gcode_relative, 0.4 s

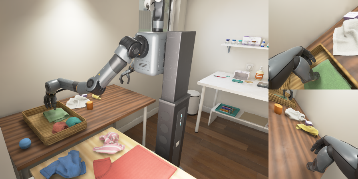R 514 -183 861, 0 1 -100, 85 53 0, 39, tips 17 19 124, 26 75 125, 6 75 125, -15 75 121. L 622 468 802, -2 0 -100, -100 4 2, 35, tips 17 -21 123, 26 -72 125, 6 -72 124, -15 -73 121. Base. Camera -560 910 1378, 61 -70 -36, -75 -66 2

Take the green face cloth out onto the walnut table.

T2 G91 G1 X-0.5 Y0.3 Z7.7 A-0.2 B-1.4 C0.0 S35.4
